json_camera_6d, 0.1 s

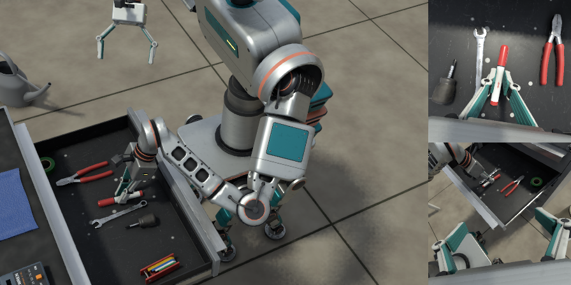R -274 -250 1721, -11 99 9, -99 -11 0, 144. L -277 158 1669, -44 70 57, -36 -72 60, 16. Camera 1398, 7 -66 -75
{"right": {"position": [-0.274, -0.250, 1.721], "rotation": [-0.015, 0.094, -0.995, -0.994, -0.106, 0.005], "gripper": 0.144}, "left": {"position": [-0.277, 0.158, 1.669], "rotation": [-0.820, -0.058, -0.569, -0.364, -0.715, 0.597], "gripper": 0.016}}

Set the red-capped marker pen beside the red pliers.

{"right": {"position": [-0.274, -0.250, 1.721], "rotation": [-0.015, 0.094, -0.995, -0.994, -0.106, 0.005], "gripper": 0.144}, "left": {"position": [-0.276, 0.156, 1.667], "rotation": [-0.820, -0.058, -0.569, -0.364, -0.715, 0.597], "gripper": 0.000}}
